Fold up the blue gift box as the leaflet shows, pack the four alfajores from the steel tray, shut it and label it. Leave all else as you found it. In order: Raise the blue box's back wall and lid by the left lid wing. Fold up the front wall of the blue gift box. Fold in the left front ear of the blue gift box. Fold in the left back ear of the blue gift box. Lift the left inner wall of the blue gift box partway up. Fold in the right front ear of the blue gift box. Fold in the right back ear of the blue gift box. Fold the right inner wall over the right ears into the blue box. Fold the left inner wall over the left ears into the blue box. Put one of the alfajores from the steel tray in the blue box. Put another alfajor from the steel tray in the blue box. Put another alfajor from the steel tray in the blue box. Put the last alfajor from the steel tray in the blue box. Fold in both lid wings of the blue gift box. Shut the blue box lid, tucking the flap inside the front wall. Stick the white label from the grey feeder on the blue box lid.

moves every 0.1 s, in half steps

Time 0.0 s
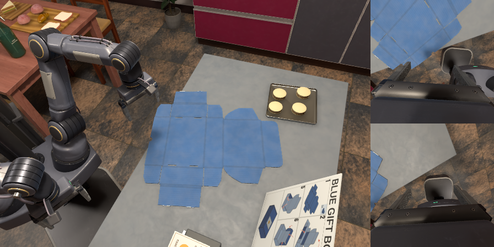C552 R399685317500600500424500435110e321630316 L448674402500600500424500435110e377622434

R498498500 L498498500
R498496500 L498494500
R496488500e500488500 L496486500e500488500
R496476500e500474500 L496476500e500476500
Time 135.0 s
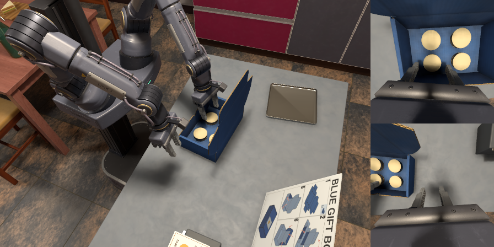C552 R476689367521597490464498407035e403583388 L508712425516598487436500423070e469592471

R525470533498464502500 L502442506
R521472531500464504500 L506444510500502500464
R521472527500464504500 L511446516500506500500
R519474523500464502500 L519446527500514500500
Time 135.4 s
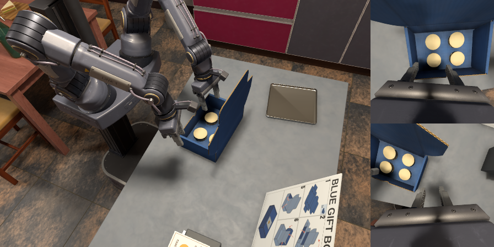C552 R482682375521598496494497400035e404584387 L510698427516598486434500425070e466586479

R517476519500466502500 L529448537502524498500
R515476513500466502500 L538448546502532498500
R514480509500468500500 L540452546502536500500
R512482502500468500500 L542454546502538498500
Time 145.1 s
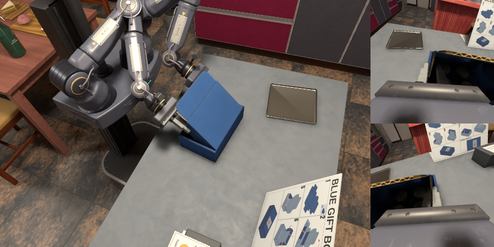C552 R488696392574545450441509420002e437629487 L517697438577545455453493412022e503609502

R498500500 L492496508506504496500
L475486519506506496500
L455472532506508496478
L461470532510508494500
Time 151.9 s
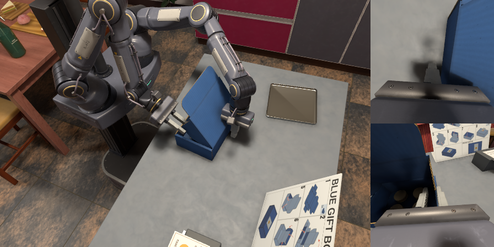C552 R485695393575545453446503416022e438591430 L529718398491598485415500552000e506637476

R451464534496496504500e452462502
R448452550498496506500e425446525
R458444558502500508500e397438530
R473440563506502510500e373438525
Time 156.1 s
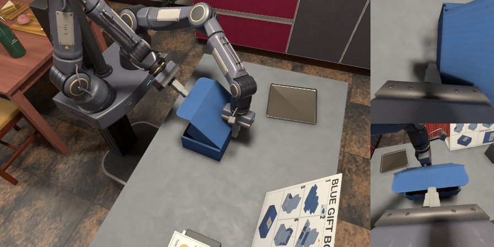C552 R486684423566564461450500414000e411577444 L530718398491598485414500552000e506637476

R504544494500500500500e554524508
R510542492
R516542489
R519534487
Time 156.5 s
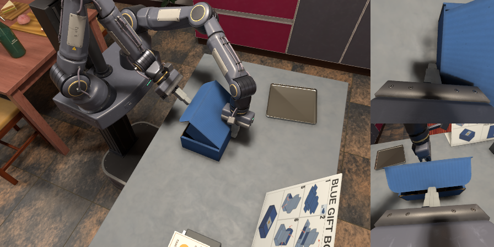C552 R489693421566564462450500413000e422582445 L529718398491598485415500552000e506637476

R519524487
R519514487
R517508487
R510504490
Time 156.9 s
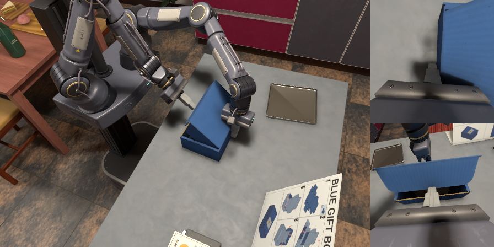C552 R493697419566564462450500413000e427585444 L529718398491598485415500552000e506637476

hold
hold
hold
R502504500 L496506502
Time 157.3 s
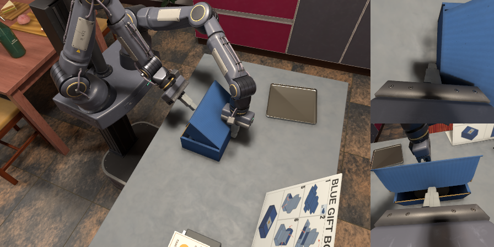C552 R493697418566564462450500413000e428585443 L529718398491598485415500552000e506637476

R506508498 L496510502
R506512498 L496516502
R504512500 L496520502
R502514500 L496518500
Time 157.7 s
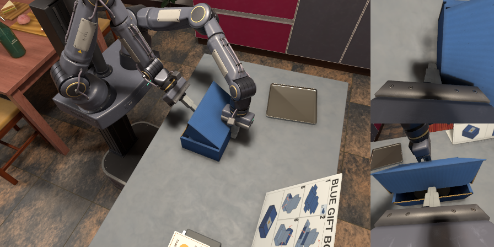C552 R494699418566564462450500414000e431587443 L529720398490598486415499552000e506638476

R502514498 L496518500
R500514498 L496520500
R498514500 L496520500496500496500
R496510502 L498518500
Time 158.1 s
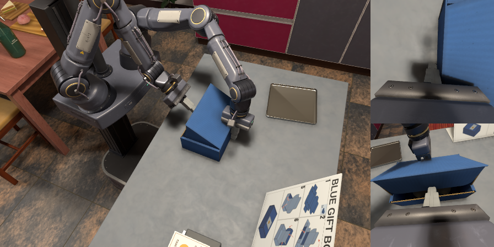C552 R494703418566565462450500414000e434590443 L529722398491599486415500552000e506639475

R496506502 L498518500496500494500
R492504504 L498518500494500494500
R490502504 L498516498494502494500
hold
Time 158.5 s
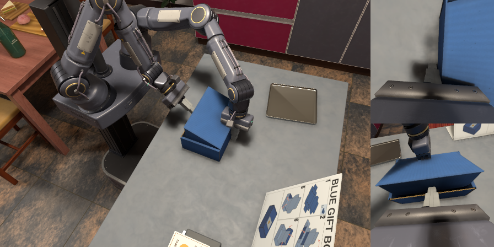C552 R493704419566565462450500414000e435590444 L530723398494599484414503552000e506638476

L498512500496500496500
hold
hold
R490484504500494498500
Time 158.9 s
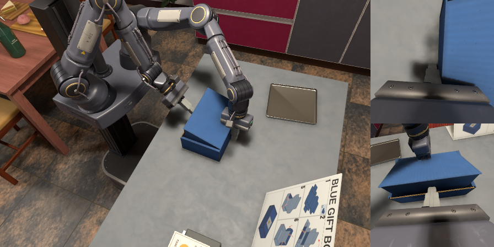C552 R492704419566565462450500414000e435590444 L530724398495599484415504552000e506638476

R480468507500490498500 L496510500
R482454507500492500500
R490446504
R498446500
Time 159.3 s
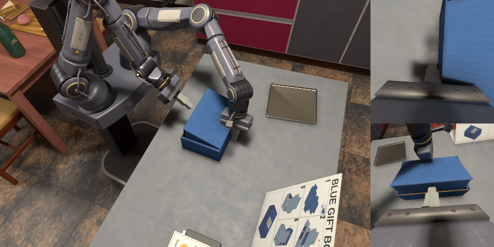C552 R489695420568565465455500411000e425583441 L530724398495599484415504552000e506638476

R506456496
R522474489
R537492481 L498508500
R531508483
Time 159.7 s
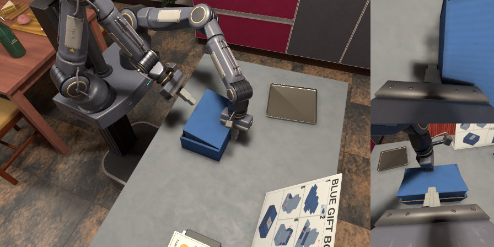C552 R494689418568565465454500411000e421581440 L530724398495599484415504552000e506638476

R516518491
R506532496 L500506500
R500544500 L504500504
R494546504 L517478515
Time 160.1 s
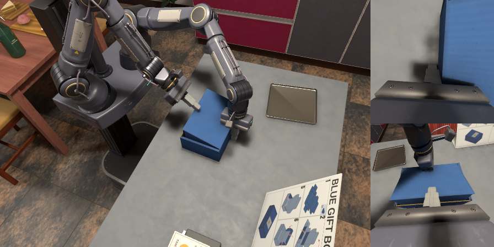C552 R497696417568565465454500411000e429585439 L530724398495599484415504552000e506638476

R490542506 L531452527
R490534506 L531432529498500500500
R492526504 L519430525
R494520500 L509432522502496502500
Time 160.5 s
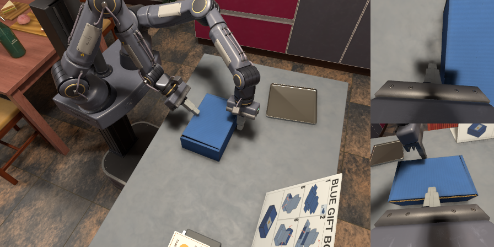C552 R495704418568564465454500411000e436590439 L536712404495598482415505552000e507631482

R496516500 L501436520504492504500
R498510500 L495442516502490506500
R498504500 L494454512502490506500
L496474506
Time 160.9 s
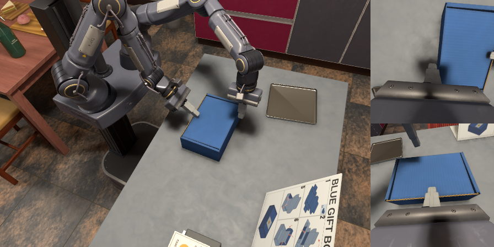C552 R495706417568564465454500411000e438592439 L536700408493598484411501546000e506624486

R498500500
R498488500496498500500
R496474502492494498500
R494452502486492495500
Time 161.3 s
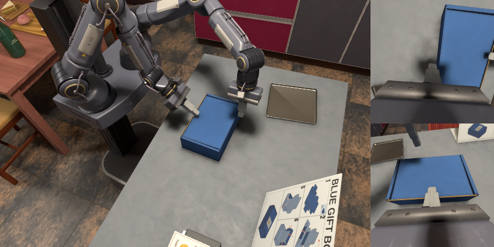C552 R495705417569564465456498410000e436591440 L536699408492598484411500545000e506624486

R494442502484490495500
R494462504490494498500
hold
R500498500
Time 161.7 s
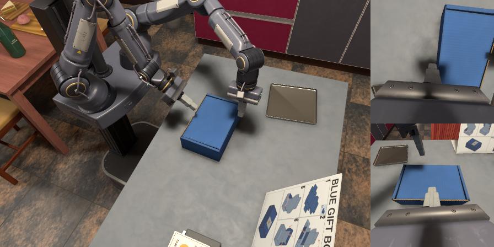C552 R494696418572559463460492409000e430586442 L536699408492598484411500545000e506624486

hold
R498496492498498500524
R502486454488490502500
R506476412478484503500
